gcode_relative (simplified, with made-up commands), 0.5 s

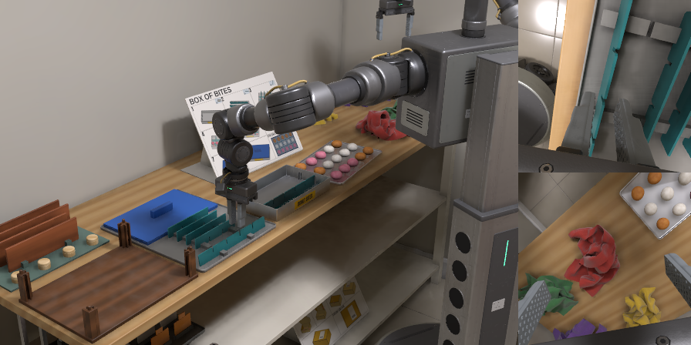R 569 -129 411, 0 0 -100, 0 100 0, 110. L 156 665 72, 0 -1 -100, 90 43 0, 20. Camera -1438 1388 991, 82 -41 -41, -45 -89 -1

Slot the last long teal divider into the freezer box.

T1 G91 G1 X0.0 Y-0.1 Z0.0
T2 G91 G1 X-9.5 Y13.2 Z-7.8
